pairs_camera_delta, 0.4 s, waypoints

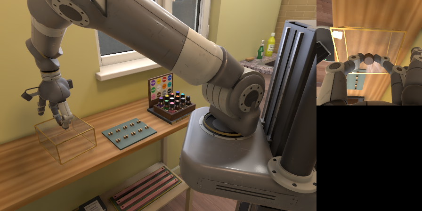R -367 59 786, -4 87 49, -74 -35 57, 22, tips 0 -25 175, 30 113 167, 0 20 178, -30 110 169. Base. Camera 543, -1 -89 -45

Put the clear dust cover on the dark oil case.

position x=+44 y=-79 z=-14 rotation rx=-0.1 ry=+11.5 rz=+5.6 grip=-14 thumb thumb_x=+0 thumb_y=+20 thumb_z=-8 index index_x=+0 index_y=-9 index_z=+6 middle middle_x=+0 middle_y=-31 middle_z=-15 ring ring_x=+0 ring_y=-7 ring_z=+4 | base forward=+1 left=+0 turn_left=+0.0
